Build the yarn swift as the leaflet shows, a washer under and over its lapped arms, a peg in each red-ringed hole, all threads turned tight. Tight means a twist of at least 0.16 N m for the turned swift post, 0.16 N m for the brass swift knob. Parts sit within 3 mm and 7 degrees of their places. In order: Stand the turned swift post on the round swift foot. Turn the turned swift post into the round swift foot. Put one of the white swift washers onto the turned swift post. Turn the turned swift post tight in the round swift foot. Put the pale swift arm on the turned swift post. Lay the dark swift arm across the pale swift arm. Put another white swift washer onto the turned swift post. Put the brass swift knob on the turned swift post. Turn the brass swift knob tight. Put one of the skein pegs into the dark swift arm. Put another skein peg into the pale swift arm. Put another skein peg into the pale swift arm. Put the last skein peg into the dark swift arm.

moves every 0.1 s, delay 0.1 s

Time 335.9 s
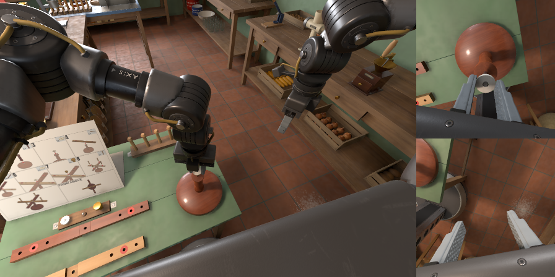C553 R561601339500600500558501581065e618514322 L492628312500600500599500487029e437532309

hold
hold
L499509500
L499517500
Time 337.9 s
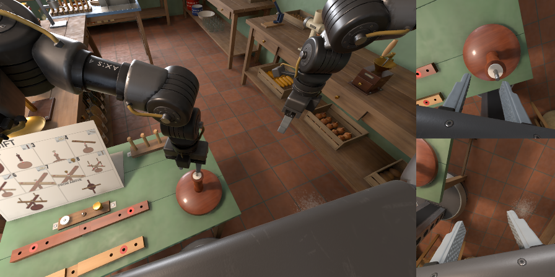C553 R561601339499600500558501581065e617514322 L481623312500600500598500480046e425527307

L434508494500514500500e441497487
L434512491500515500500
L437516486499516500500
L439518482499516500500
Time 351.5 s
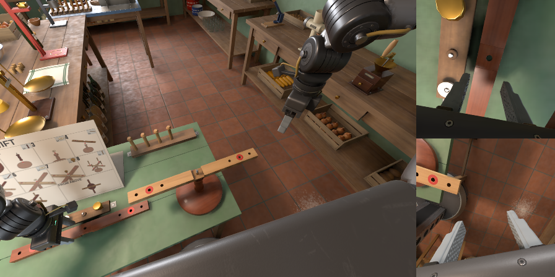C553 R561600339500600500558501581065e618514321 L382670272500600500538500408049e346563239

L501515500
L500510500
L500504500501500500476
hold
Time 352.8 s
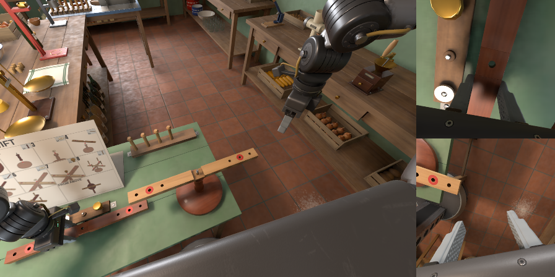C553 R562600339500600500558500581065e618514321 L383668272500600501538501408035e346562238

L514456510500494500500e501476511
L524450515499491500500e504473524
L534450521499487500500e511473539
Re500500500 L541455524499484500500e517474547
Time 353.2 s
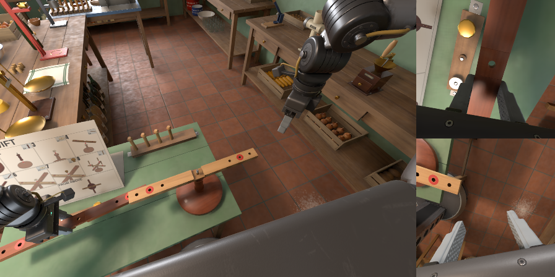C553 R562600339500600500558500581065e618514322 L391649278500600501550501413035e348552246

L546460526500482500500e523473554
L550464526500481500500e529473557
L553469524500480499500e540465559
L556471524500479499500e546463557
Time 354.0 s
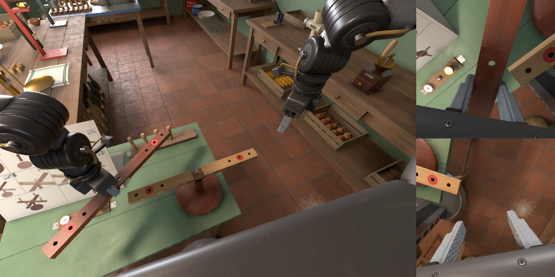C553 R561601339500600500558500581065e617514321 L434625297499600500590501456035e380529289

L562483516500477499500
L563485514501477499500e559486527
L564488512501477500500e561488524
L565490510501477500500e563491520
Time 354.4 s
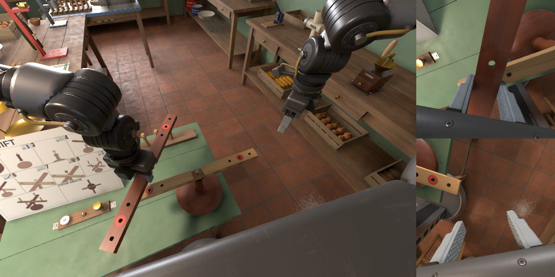C553 R561601339500600500558500581065e617514321 L459619303499600500599501488035e405524301

L566492508500477499500
L565494506500477499500
L564499503501478500500
L562504501501479500500
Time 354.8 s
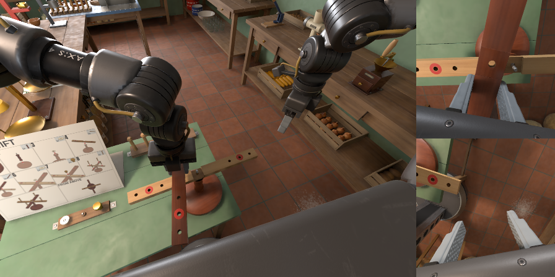C553 R561600339500600500558500581065e617514321 L485617306499600499598501521035e430524307

L550510500501483499500
L535514500501488499500
L517511499
L505505500500498500500
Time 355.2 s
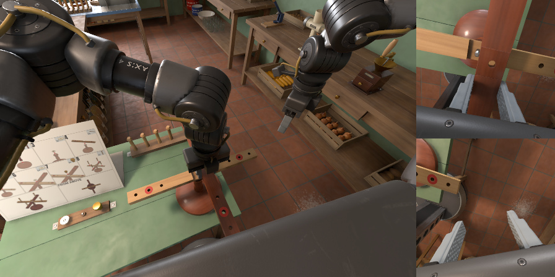C553 R561601339500600500558501581065e617514321 L501621306499600500593501538035e445529308

hold
hold
L500499499501500500500
hold
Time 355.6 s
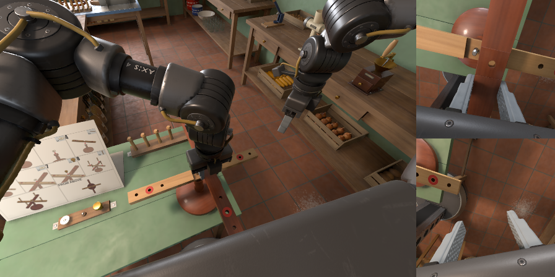C553 R561600339500600500558501581065e617514321 L501622306499600500592501538035e445530308

hold
hold
hold
hold
L499500500
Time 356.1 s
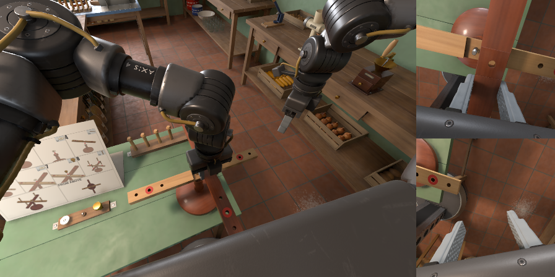C553 R561600339500600500558501581065e617514321 L501622306499600500592500538035e445530308

hold
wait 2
L494503497
L488507495
L484509494
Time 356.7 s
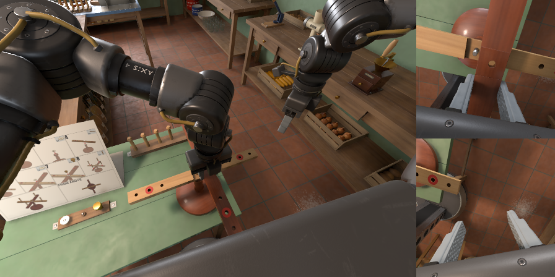C553 R561600339500600500558501581065e617514321 L500623305499600500592501538035e443531309

L485509494
L490508496500501500500
L496507498
L500507499
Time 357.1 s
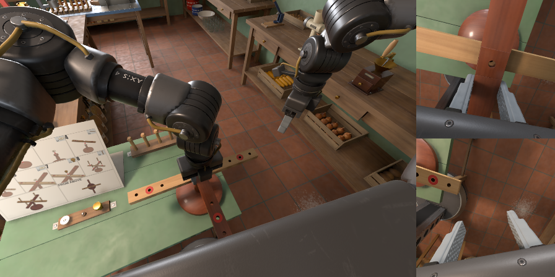C553 R562600339500600500558501581065e618514321 L495626303500600500593500538035e440533309

L501508500
L500506500
hold
hold
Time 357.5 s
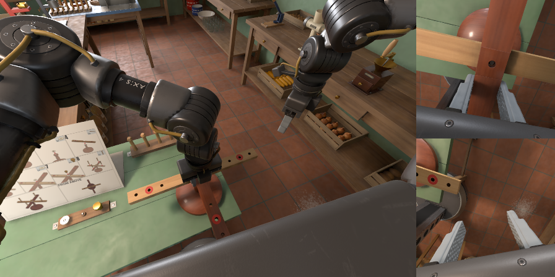C553 R561600339500600500558501581065e617514321 L495629303499600500593501538035e440535310

hold
hold
hold
L501501501
L502503502501499499500
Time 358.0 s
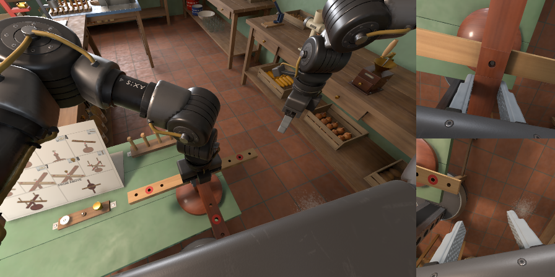C553 R561600339500600500558501581065e617514321 L495629303500600500593500538035e440535310

L501506502
L501507501e503502500
L500508501
L500508501
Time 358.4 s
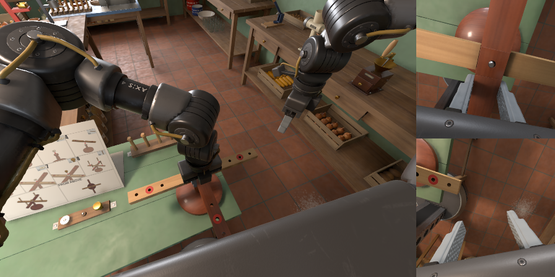C553 R562600339500600500558500581065e618514322 L495632304500600501592500539035e441536310

hold
hold
hold
hold
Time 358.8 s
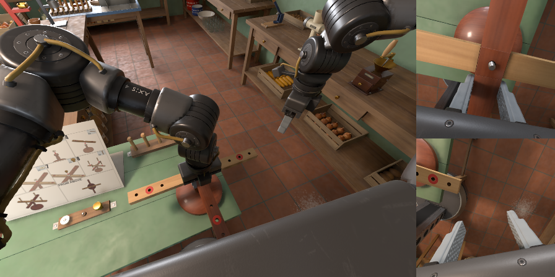C553 R562601339500600500558501581065e618514321 L495634304500600500592500539035e441538310

hold
L500503500
L500505499
L500505499
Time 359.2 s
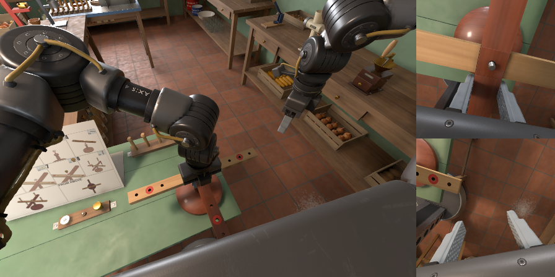C553 R561601339500600500558500581065e617514322 L495635304500600501592499539035e441539310

L500502500500500500517
hold
hold
hold
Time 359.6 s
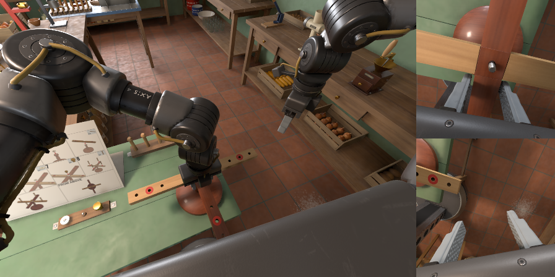C553 R561601339500600500558501581065e617514322 L495636304500600500592499539052e441540310

L500498500
L500489500
L498478500
L491471500
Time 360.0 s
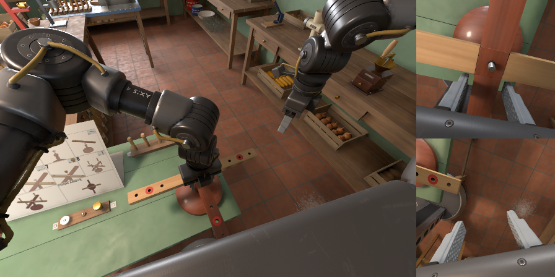C553 R561601339500600500558501581065e617514321 L495633304500600501592499539052e440536310

L481470502500498500500
L462477504500496500500
L444486506500493500500
L434498504499492500500
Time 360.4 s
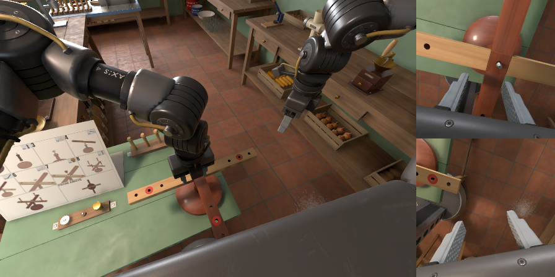C553 R561601339499600500558501581065e617514322 L484622305500600501591499542052e425529308

L431506503499492500500e434502486
L431512500500492500500e436507482
L434514498500492501497e439509479
L434517496500493501500e441514475
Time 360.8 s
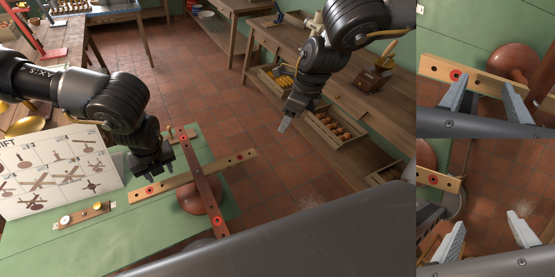C553 R562601339500600500558501581065e618514321 L457625306501600501585499552052e399531300

L435520495500493500500e442515470
L434522492500492500500
L435522490500492500500
L436523487500492501500
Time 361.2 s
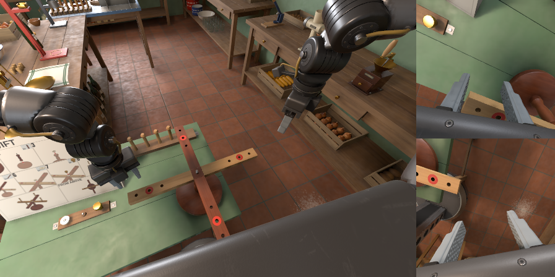C553 R561601339500600500558501581065e617514321 L431633303501600500579499561049e375538286

L437524486500492501500
L439525484500493500500
L439526483500493500500e462514450
L440527481500493500500
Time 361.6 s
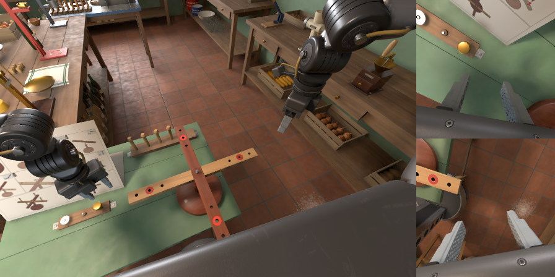C553 R561601339500600500558501581065e617514322 L406643297501600500573499569049e357546267

L441527479500492501500
L442528477500492501500
L445529477501493500500
L453527479501494500500
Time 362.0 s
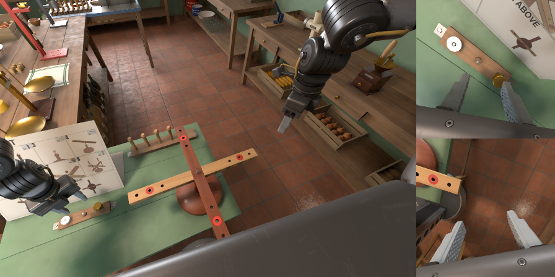C553 R561601339500600500558501581065e617514322 L382655288500600500565500576049e348553247

L464523483500496501500
L480513491500498501500
hold
L500500500
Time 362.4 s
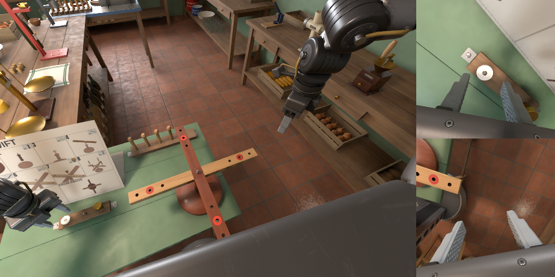C553 R562601339500600500558500581065e618514322 L369663282500600500561500579049e346556240

hold
hold
hold
L500507500
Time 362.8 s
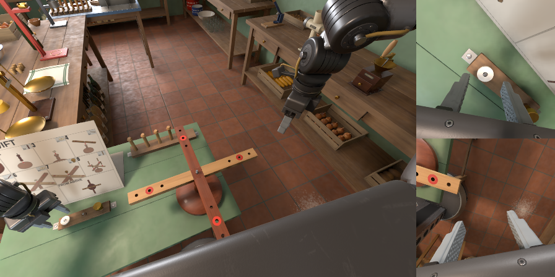C553 R561601339500600500558501581065e617514322 L369663282500600500561500579049e346556240

L500513500
L500516500
L499514500
L500513500
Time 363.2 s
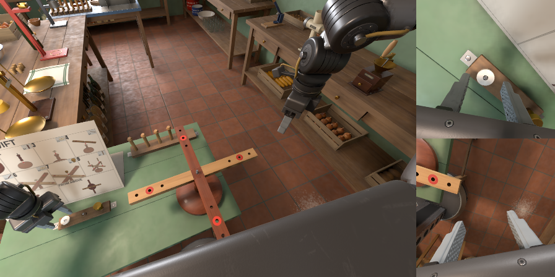C553 R561601339500600500558501581065e617514322 L369668282500600500561500579049e346559241

L500511500
L500507500
L500503500500499500474
hold
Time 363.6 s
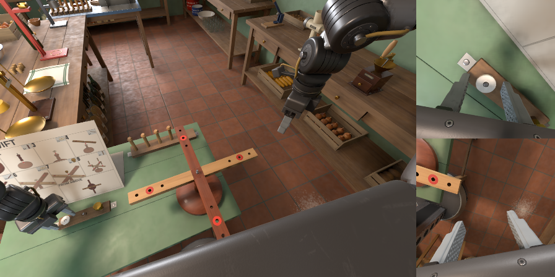C553 R561601339500600500558501581065e617514322 L369672282500600500561500579049e347561242

hold
hold
hold
hold
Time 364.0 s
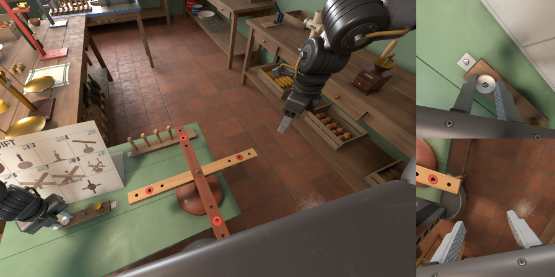C553 R561601339500600500558501581065e617514322 L369672282500600500560500580029e347561242

L500498500
L500489500
L502479501
L513473506
L525473513
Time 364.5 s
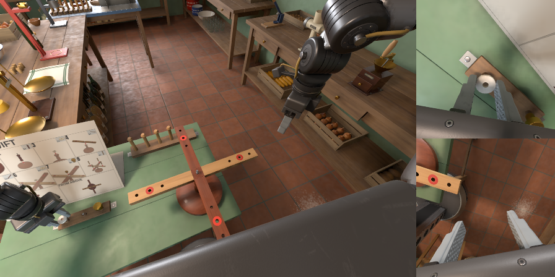C553 R562601339500600500558500581065e618514322 L371665283500600500560500580029e346558241

L539472520
L549471523e514485541
L555471524
L556472522
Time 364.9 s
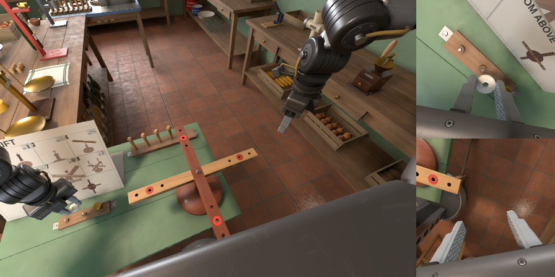C553 R562600339500600500558501581065e618514321 L389652292500600500560500580029e351551256

L557473520
L559474519
L559475517e535482548
L560476516e540482547
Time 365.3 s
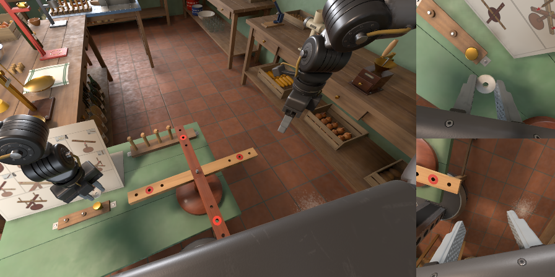C553 R562600339500600500558500581065e618514322 L412642300500600500560500580029e364546276

L560476514e544483544
L561476512e548484541
L562477510e552477538
L562478508e558471534
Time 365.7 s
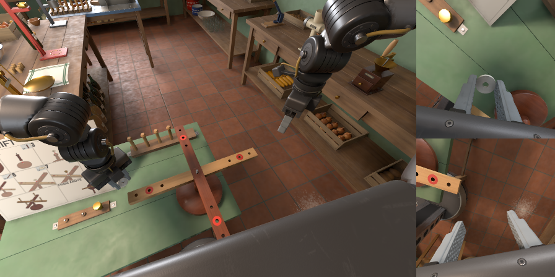C553 R561600339500600500558500581065e617514321 L437632305500600500560500580029e384538293

L562479505e558471528
L563480503
L564481501
L563482500
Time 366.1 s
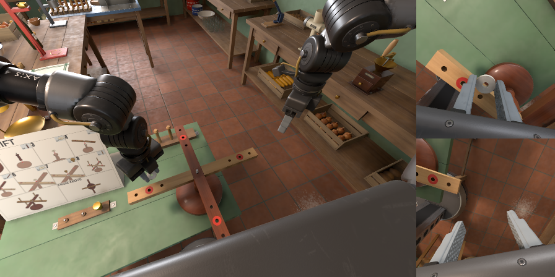C553 R561600339500600500558501581065e617514321 L462624307499600500560500580029e408529304

L563486498
L562490496
L551499496e549499506
L536506496
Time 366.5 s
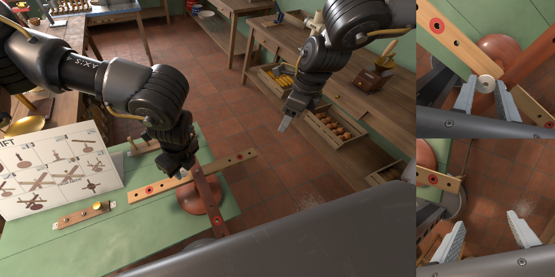C553 R561600339500600500558500581065e617514321 L486620306499600500560501580029e431527308

L519508498
L507504499
hold
hold
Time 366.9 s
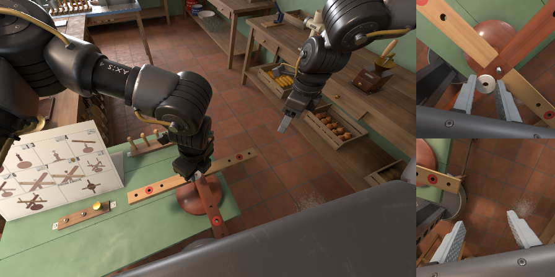C553 R561601339500600500558501581065e617514321 L492622306500600500560500580029e436529308

hold
hold
hold
L499503506
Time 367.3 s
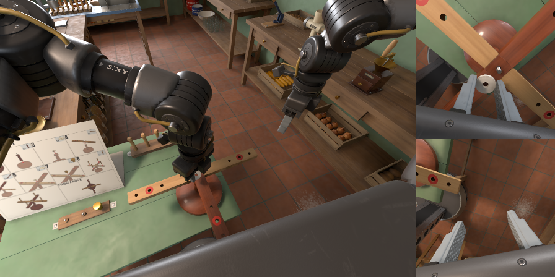C553 R561601339500600500558501581065e617514322 L492622306500600500560500580029e436529308

L499505512500501500500
L500506515
L500505515
L500505509
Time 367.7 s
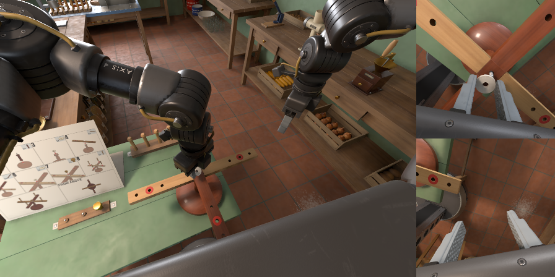C553 R561601339500600500558501581065e617514321 L492624311500600500561500579029e436530309

L500506503501500499500
L500508500
L499509500
L500507500
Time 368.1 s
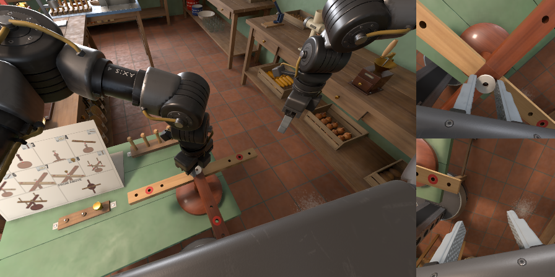C553 R561600339500600500558500581065e617514322 L491628312501600500561499579029e436533310

hold
hold
hold
hold
L499505500
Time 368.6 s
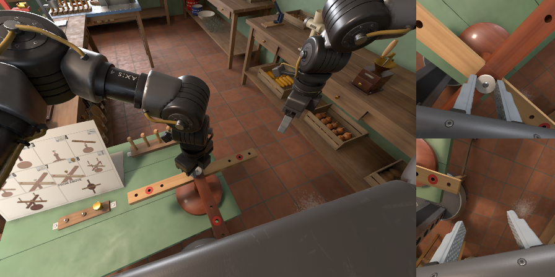C553 R561601339500600500558501581065e617514322 L492628312501600501561499579029e436534310

L499509500500500501500
L500508499
L500503499500500500517
hold
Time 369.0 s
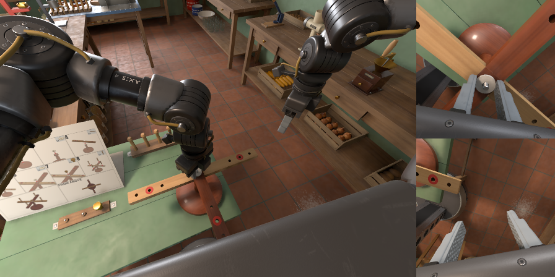C553 R561601339500600500558501581065e617514321 L492631312500600500561500579029e437535310

hold
hold
L500498500
L500489501
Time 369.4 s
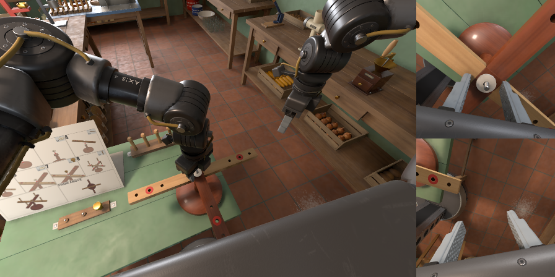C553 R561600339500600500558501581065e617514322 L491631312500600500561500579046e436535310

L498481501
L485482502
L468490505
L451500507e455496495
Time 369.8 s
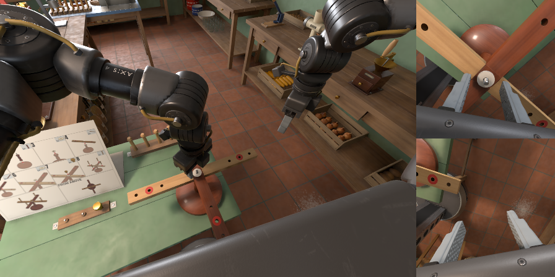C553 R561601339499600500558501581065e617514322 L488625312500600501561499579046e429531309

L440507507e447499492
L436512504
L436514501
L438516497
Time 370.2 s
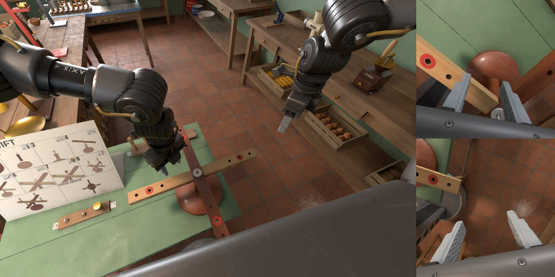C553 R562601339500600500558501581065e618514321 L464628314500600501561499579046e407532304

L438517494
L438518491e449510476
L439519488e449510472
L440521485e451512469
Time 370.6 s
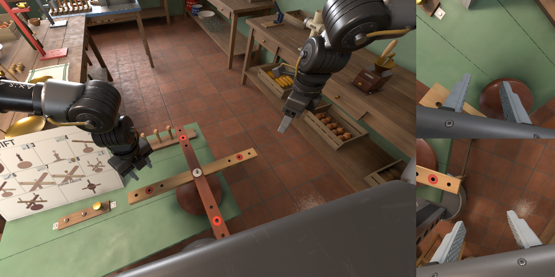C553 R561601339500600500558501581065e617514322 L439635312500600500561499579046e386537294

L441522482
L443523479
L445525476
L448528475
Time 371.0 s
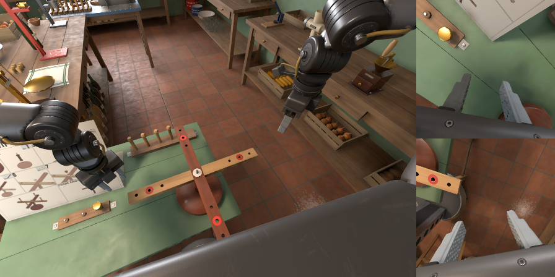C553 R561601339500600500558501581065e617514321 L416644304500600500561499579046e367544279

L452530475e465526459
Re500500500 L464530480e476527466
L477527485
L489517493
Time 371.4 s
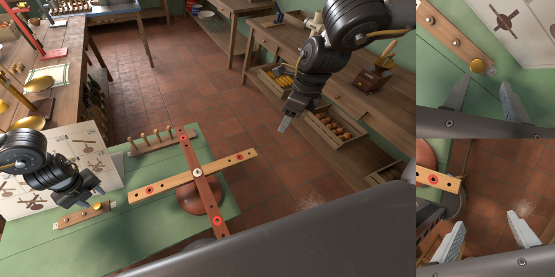C553 R562600339500600500558501581065e618514322 L399656295500600500561499579046e357554265

hold
hold
hold
hold
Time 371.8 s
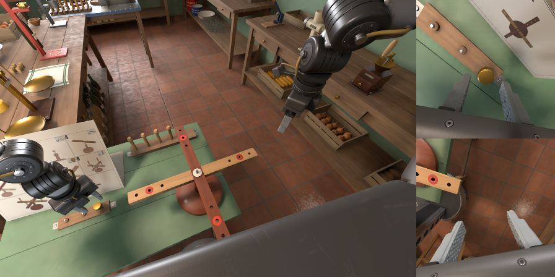C553 R561601339500600500558501581065e617514321 L397659294500600500561500579046e356555264

hold
hold
hold
L501500501
